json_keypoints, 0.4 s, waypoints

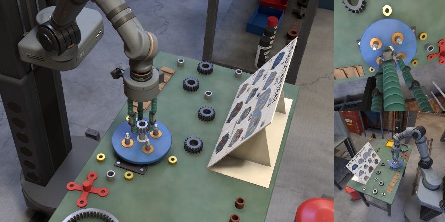R 471 -244 102, 0 1 -100, 49 -87 -1, 44. Base. Camera 854 -1175 1135, -22 68 -70, 94 34 3
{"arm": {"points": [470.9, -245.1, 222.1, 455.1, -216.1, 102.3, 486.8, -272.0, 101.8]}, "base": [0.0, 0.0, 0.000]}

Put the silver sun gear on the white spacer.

{"arm": {"points": [470.9, -247.0, 218.8, 457.0, -221.9, 98.8, 484.9, -271.2, 98.7]}, "base": [0.0, -0.5, 0.000]}
